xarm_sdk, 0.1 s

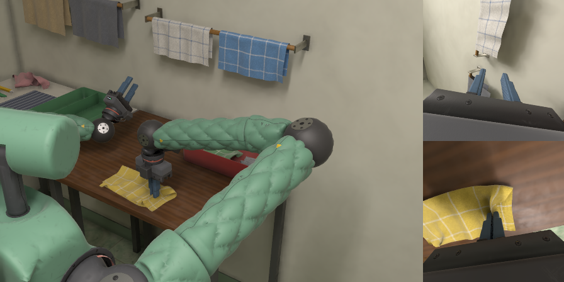R 595 130 21, 0 0 -100, -7 -100 0, 2. L 856 445 228, 82 2 58, 58 1 -82, 35. Camera -357 -710 903, 73 48 -48, 56 -83 2
right.set_servo_cartesian([594.8, 130.0, 20.7, -179.8, 0.2, -4.0])
right.set_gripper_position(16)
left.set_servo_cartesian([856.0, 445.4, 228.5, -54.7, -0.2, -88.7])
left.set_gripper_position(269)

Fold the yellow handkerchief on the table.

right.set_servo_cartesian([594.5, 124.6, 20.1, -179.8, 0.2, -4.0])
right.set_gripper_position(325)
left.set_servo_cartesian([856.1, 445.5, 228.4, -54.7, -0.2, -88.7])
